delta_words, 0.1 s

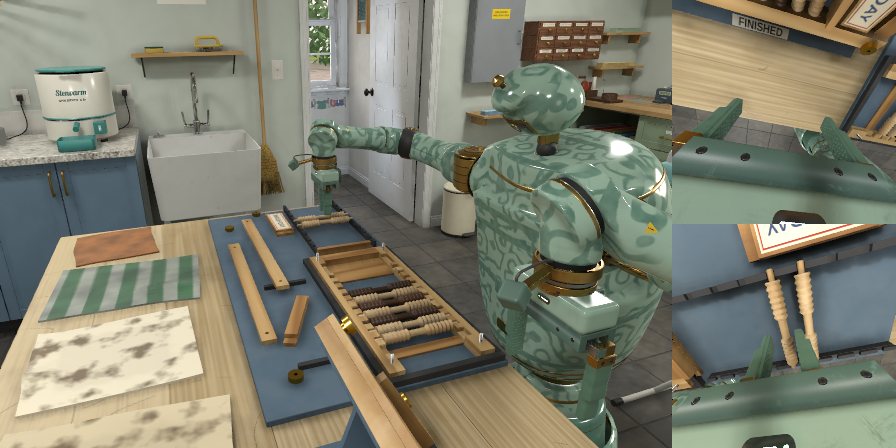R -37 471 1321, 0 100 0, -33 0 94, 30. L 245 380 477, 0 100 1, -33 0 95, 110. Base. Camera 1420, 0 37 93, 100 1 0

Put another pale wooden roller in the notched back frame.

R down 15 tipaway 0 L right 0 B500500500
